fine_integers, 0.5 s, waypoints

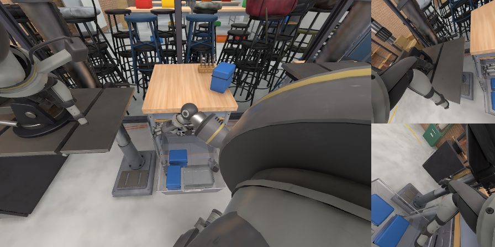R 572 -283 740, 10 -4 -99, 68 73 4, 81, tips 12 -31 89, 18 110 90, 3 111 91, -10 111 88, -26 106 69. L 573 -50 1074, 4 -9 -100, -100 6 -4, 81, tips 13 10 103, 18 -89 104, 3 -90 105, -11 -90 102, -24 -88 86. Head -48 47. Camera 248 -59 1258, 46 -50 -73, -74 -67 0
57210,-28336,74014,11096,28201,53,8060,1249,-3097,8924,1759,11020,8996,309,11108,9078,-1050,11141,8799,-2646,10559,6914,57253,-4991,107366,21310,-22586,1377,8060,1264,1032,10331,1772,-8904,10425,336,-8954,10525,-1054,-9009,10210,-2359,-8791,8572,-8332,8243

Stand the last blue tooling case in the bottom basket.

59965,-37327,87505,13202,27177,261,8060,1234,-3042,8958,1807,11016,9012,316,11110,9071,-1043,11144,8793,-2613,10605,6905,57252,-4987,107384,21311,-22587,1378,8060,1264,1032,10331,1772,-8904,10425,336,-8954,10525,-1054,-9009,10210,-2359,-8791,8572,-8316,8271
